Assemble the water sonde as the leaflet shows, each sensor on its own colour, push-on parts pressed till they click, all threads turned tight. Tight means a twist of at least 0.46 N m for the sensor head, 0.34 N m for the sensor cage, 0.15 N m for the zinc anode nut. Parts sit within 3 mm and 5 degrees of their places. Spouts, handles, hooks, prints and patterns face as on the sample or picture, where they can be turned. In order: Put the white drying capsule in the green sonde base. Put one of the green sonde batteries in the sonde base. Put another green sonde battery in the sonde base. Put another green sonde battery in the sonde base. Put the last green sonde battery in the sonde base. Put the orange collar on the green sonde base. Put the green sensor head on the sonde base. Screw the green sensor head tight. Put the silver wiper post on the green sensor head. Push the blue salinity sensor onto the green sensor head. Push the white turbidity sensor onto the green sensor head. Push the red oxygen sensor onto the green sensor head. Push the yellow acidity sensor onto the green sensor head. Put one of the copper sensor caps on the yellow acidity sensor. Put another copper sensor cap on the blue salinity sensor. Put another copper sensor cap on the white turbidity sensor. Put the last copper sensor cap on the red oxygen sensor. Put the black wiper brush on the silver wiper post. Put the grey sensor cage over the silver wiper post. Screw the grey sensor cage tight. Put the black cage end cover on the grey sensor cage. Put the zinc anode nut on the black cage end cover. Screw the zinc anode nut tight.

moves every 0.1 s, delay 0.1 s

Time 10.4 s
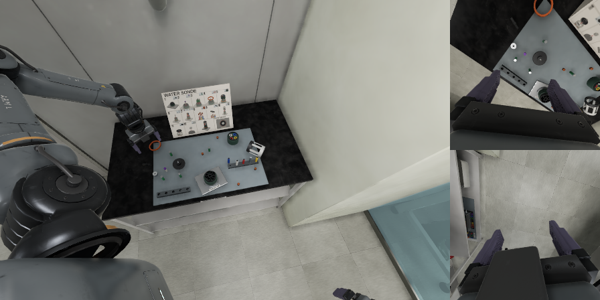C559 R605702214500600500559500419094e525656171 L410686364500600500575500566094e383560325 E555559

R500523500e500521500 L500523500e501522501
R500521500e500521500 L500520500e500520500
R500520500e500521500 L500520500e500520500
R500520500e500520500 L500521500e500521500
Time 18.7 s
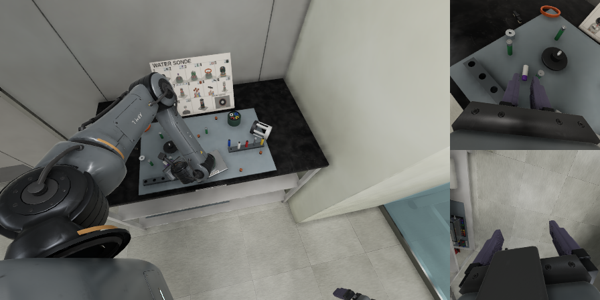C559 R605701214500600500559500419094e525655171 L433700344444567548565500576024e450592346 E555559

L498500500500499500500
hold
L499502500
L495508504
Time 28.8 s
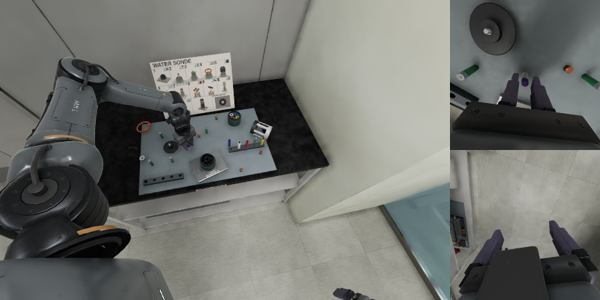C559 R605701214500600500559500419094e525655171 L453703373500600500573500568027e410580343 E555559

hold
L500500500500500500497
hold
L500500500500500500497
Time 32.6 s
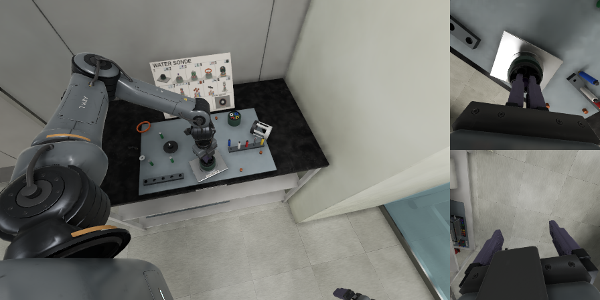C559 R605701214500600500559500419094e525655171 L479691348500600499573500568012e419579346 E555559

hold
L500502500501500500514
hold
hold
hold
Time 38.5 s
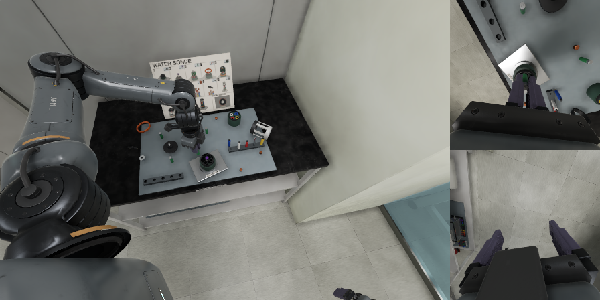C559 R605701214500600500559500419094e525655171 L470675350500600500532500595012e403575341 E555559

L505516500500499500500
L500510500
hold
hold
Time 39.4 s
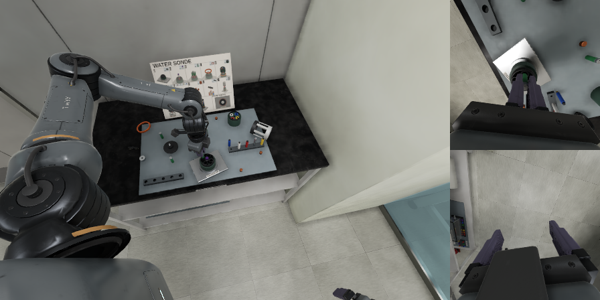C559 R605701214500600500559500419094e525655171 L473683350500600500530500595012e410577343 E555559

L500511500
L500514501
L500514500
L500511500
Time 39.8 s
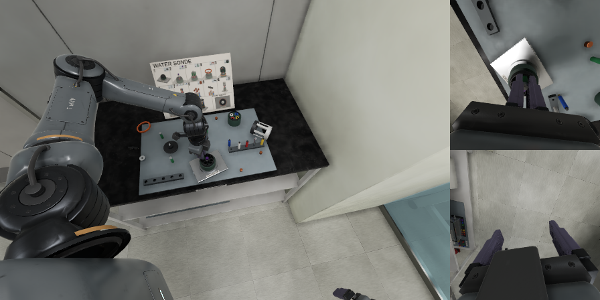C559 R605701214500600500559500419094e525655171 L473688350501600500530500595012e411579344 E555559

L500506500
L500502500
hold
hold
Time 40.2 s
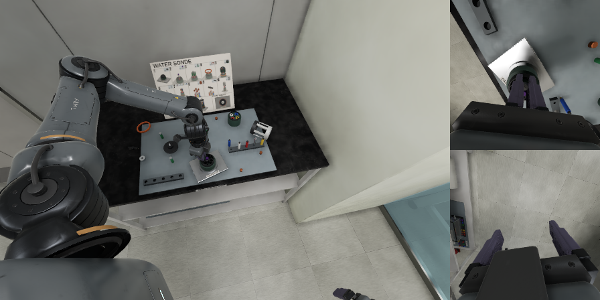C559 R605701214500600500559500419094e525655171 L473691350501600500530500595012e412579344 E555559

L500501500500499500514
hold
hold
hold
hold
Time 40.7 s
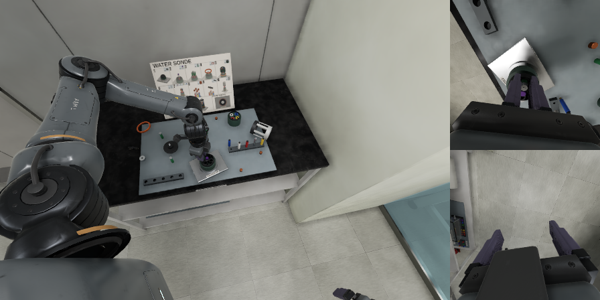C559 R605701214500600500559500419094e525655171 L473691350501600500529500596026e412580344 E555559

L500500500
L500493500
L500481500
L494472505
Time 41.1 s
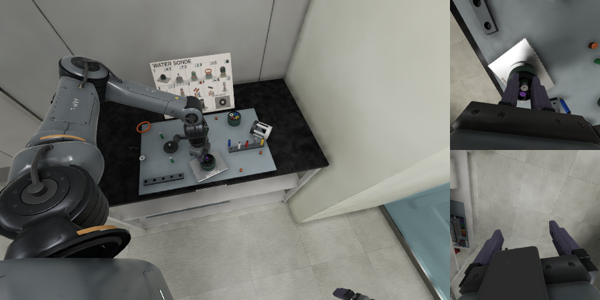C559 R605701214500600500559500419094e525655171 L473690350501600500529500596026e412579344 E555559

L481470513
L470476521500501500506
L462486526
L459495528
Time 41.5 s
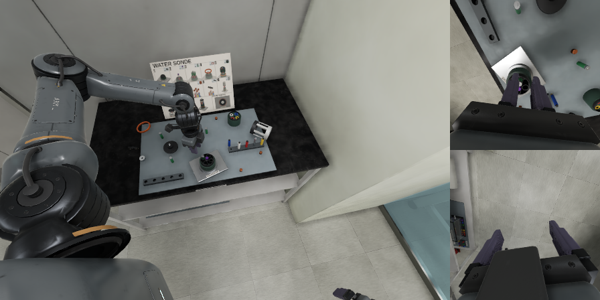C559 R605701214500600500559500419094e525655171 L466678356501600500530500595026e402575340 E555559

L458500529
L458502530
L458505529
L459508529e492501493
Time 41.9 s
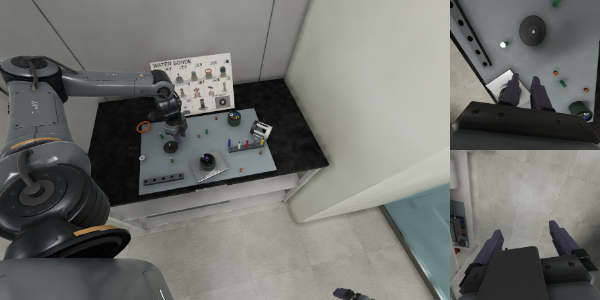C559 R605701214500600500559500419094e525655171 L447677368501600500530500595026e392573334 E555559

L459511529500501501500e495502496
L460513528e500502499
L461517527e504502502
L466520525
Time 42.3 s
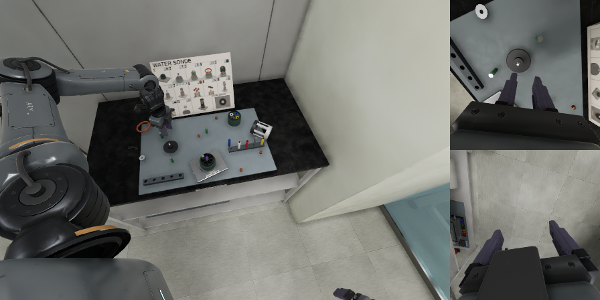C559 R605701214500600500559500419094e525655171 L428681381500600499531501595032e390573332 E555559

L473523519
L481523513
L490520507
L496514503
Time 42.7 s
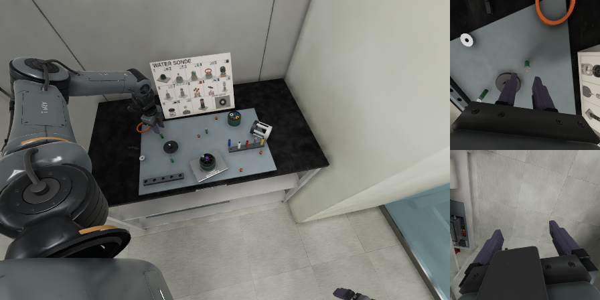C559 R605701214500600500559500419094e525655171 L416691390500600499531501595032e394575336 E555559

hold
hold
hold
L500510500
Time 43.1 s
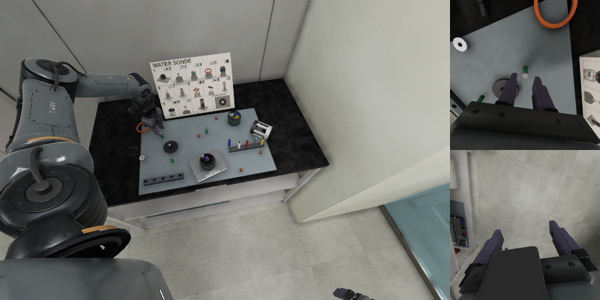C559 R605701214500600500559500419094e525655171 L415695390500600499531500595032e396576337 E555559

L501518500501501500500
L501517499
L500512499500500500468
L499507500
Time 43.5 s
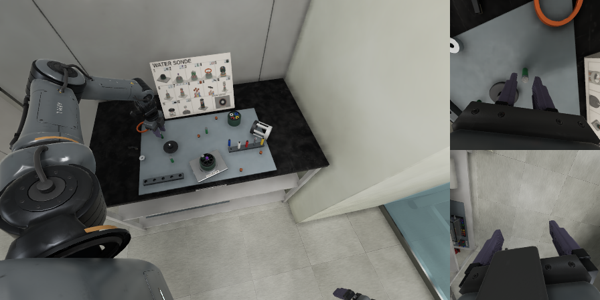C559 R605701214500600500559500419094e525655171 L415701390500600500532500595032e399578338 E555559

L500503500
hold
hold
hold
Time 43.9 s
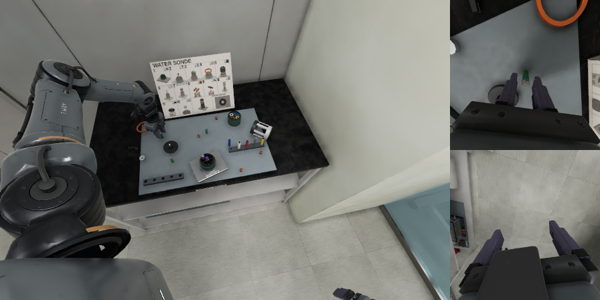C559 R605701214500600500559500419094e525655171 L415703390500600500532500595025e400579339 E555559

hold
hold
hold
L501487500
L503473498
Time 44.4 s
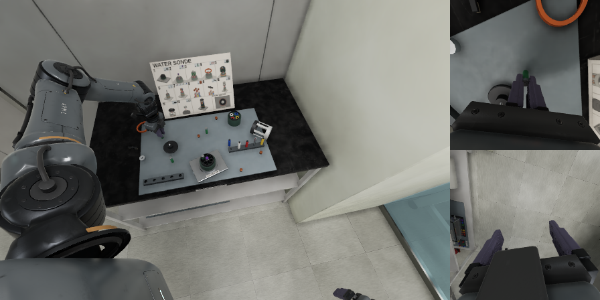C559 R605701214500600500559500419094e525655171 L415702390500600500532500595012e400579339 E555559

L511465493
L522462486
L532465480
L537472477
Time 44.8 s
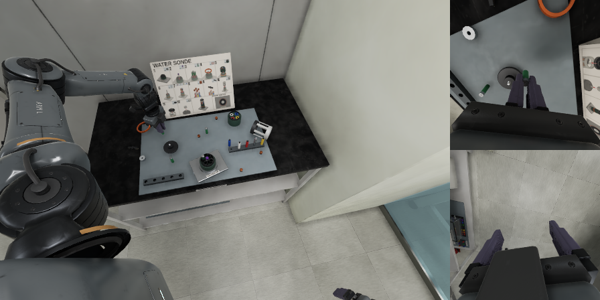C559 R605701214500600500559500419094e525655171 L422686386500600501532499595012e392574334 E555559

L540477475
L541481474500499500500
L542484473
L543487472
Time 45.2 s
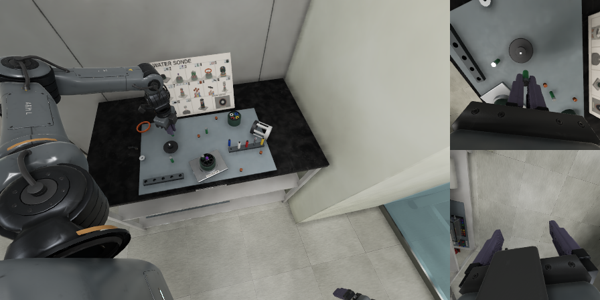C559 R605701214500600500559500419094e525655171 L440676375500600501531499595012e390572332 E555559

L543490473
L543492473
L544493472
L545496472499499500500e527503515
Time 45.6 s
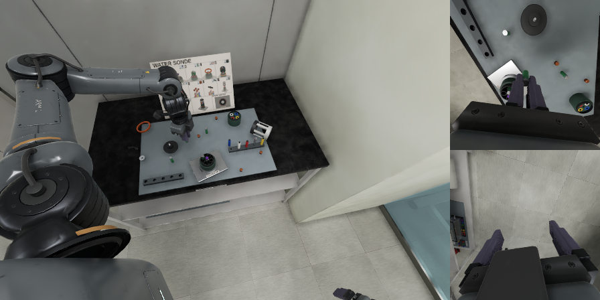C559 R605701214500600500559500419094e525655171 L462671361500600501531499595012e398574338 E555559

L544500472e532502517
L543504473e535501516
L537510477
L529516482
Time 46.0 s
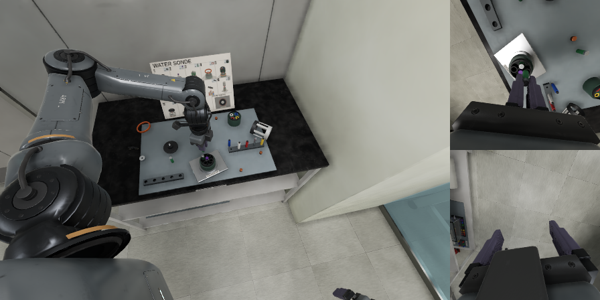C559 R605701214500600500559500419094e525654171 L479672351500600500530500595012e410574344 E555559

L516519489
L505518496
L500511500
hold
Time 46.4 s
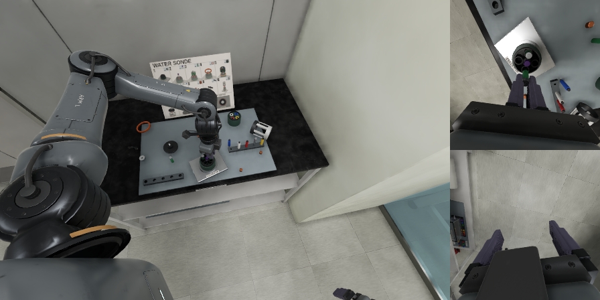C559 R605701214500600500559500419094e525655171 L485680347500600500530500595012e419577346 E555559

hold
hold
L499505499
L499511498
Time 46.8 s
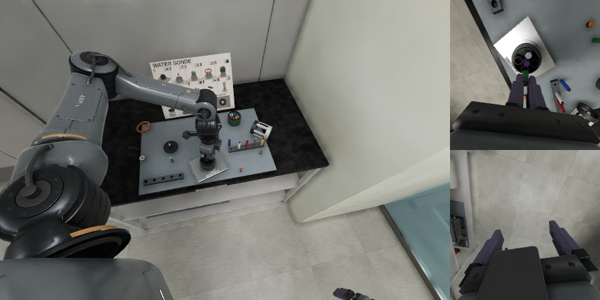C559 R605701214500600500559500419094e525655171 L485681347500600500530500595012e419578346 E555559

L499511499
L500509500
L500512500
L501515500
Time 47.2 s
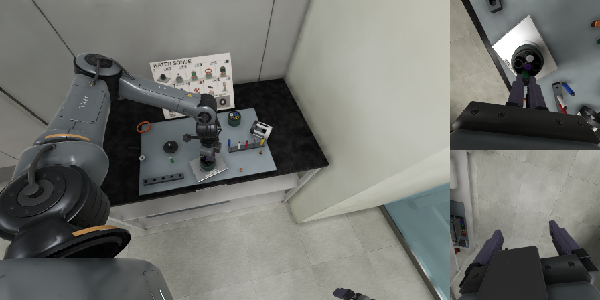C559 R605701214500600500559500419094e525655171 L484685347500600500530500595012e421579347 E555559

L500514501
L500511500
L500506500
hold
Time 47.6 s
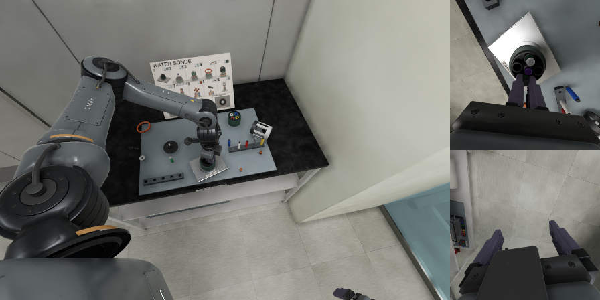C559 R605701214500600500559500419094e525655171 L485691347500600500530500595012e423581347 E555559

hold
L500501500500500499514
hold
hold
hold
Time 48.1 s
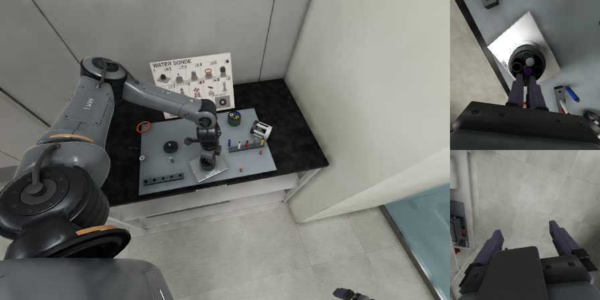C559 R605701214500600500559500419094e525655171 L485691347501600500530500595012e422581347 E555559

hold
hold
L499494500
L500483500
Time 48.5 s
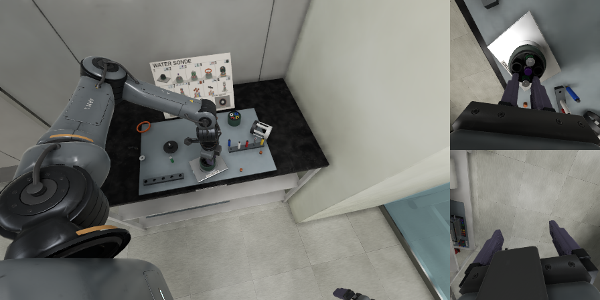C559 R605701214500600500559500419094e525655171 L485691347501600500530500595026e422581347 E555559

L499475507500502500500
L496472520500505500500
L493478532500507501506
L491488541500508501500
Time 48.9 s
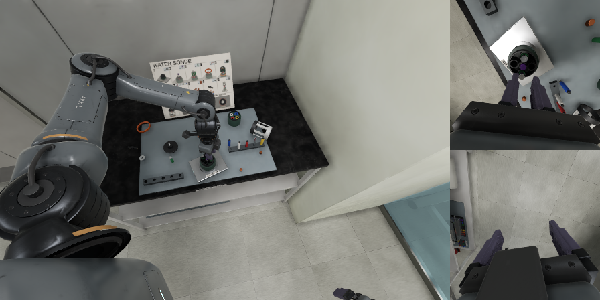C559 R605701214500600500559500419094e525655171 L483680353501600500535500594026e417577346 E555559

L491497546500509500500
L490503547500509500500e506497502
L490507546500509500500
L491509547501509500500
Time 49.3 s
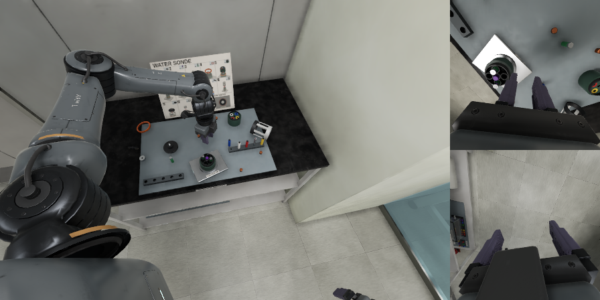C559 R605701214500600500559500419094e525655171 L479679370500600499546500589032e418576346 E555559

L491513545501509500500
L491517543500509500500
L492520538501508500500
L494521529501507500500
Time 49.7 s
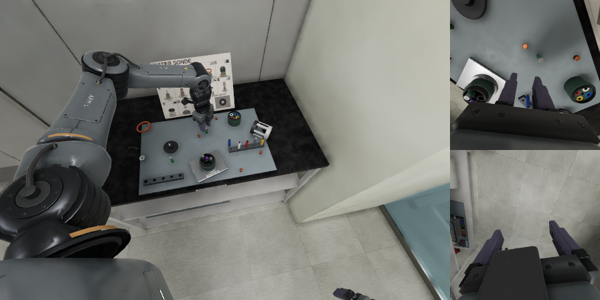C559 R605701214500600500559500419094e525655171 L475685390500600499558500582032e427579348 E555559

L496521519501506500500
L498519511501504500500
L499513505500502500500
L500505501500501500500
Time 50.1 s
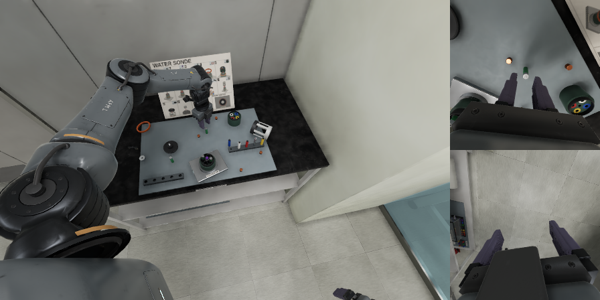C559 R605701214500600500559500419094e525655171 L473694400501600500565500576032e436585348 E555559

hold
hold
L500510500
L501518501
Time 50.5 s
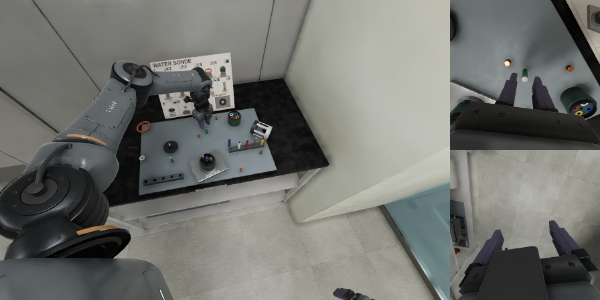C559 R605701214500600500559500419094e525655171 L473695400500600500566500576032e437586348 E555559

L501517500
L501512500501500500468
L499507500
L499503500
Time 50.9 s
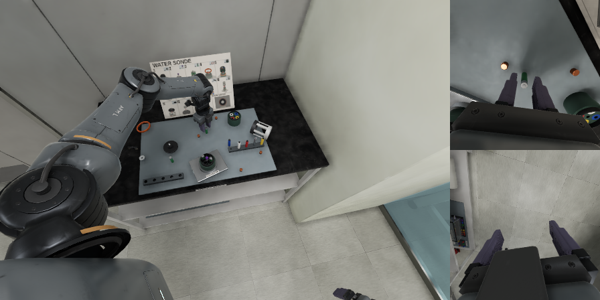C559 R605701214500600500559500419094e525655171 L473702400500600500566500576032e441590347 E555559

hold
hold
hold
L500500500
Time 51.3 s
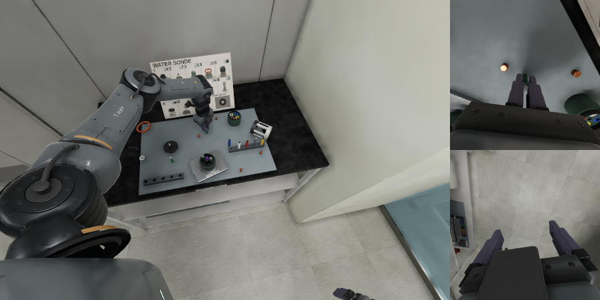C559 R605701214500600500559500419094e525655171 L473703400500600501565499576012e441590347 E555559

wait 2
L500489500500502500500
L500477498500506500500
L501472495500511500500e486477505
L502473489499515500500
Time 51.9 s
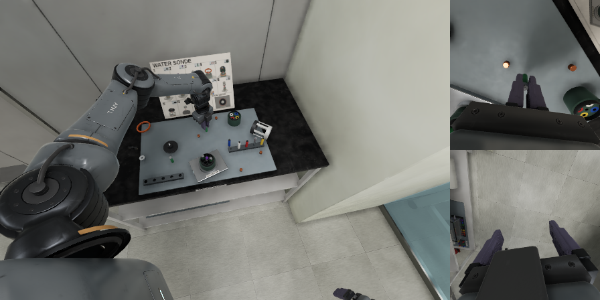C559 R605701214500600500559500419094e525655171 L473696400500600501570499571012e438587348 E555559

L503475483499517500500
L502478479500518501500
L503480477500518500500
L504483476500517500500
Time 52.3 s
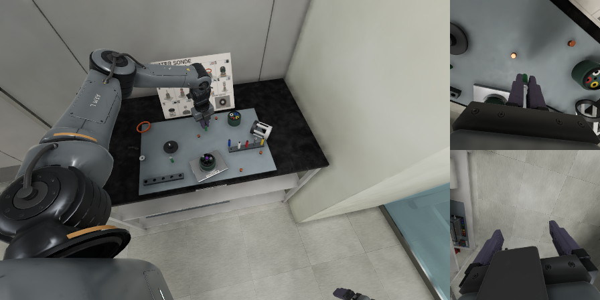C559 R605701214500600500559500419094e525655171 L475684390500600501588499547012e427577348 E555559

L505485474500517500500
L505487473499517500500
L505488472499517500500
L504489472500518500500
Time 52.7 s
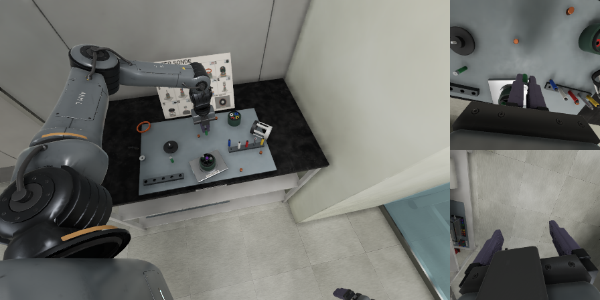C559 R605701214500600500559500419094e525655171 L477679380500600500597499526012e421574347 E555559

L504491471500518500500
L504493470499517500500
L505495471500517500500
L506497471500517500500
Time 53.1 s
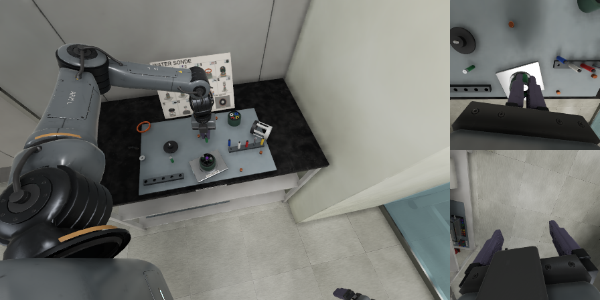C559 R605701214500600500559500419094e525655171 L479675367501600500600499498012e416573346 E555559

L505502471499517500500
L504507474500516500500
L502513483500512500500
L501515493500506500500
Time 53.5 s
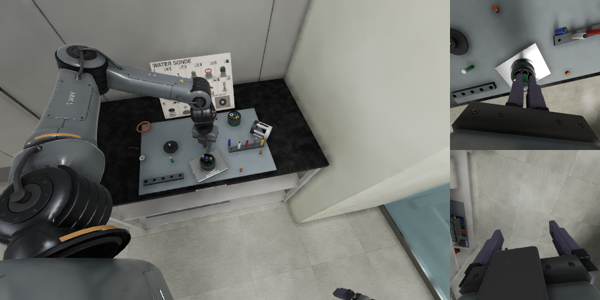C559 R605701214500600500559500419094e525655171 L481677355501600501596500474012e416574346 E555559

L501510499500502500500e506499502
hold
hold
L499500500
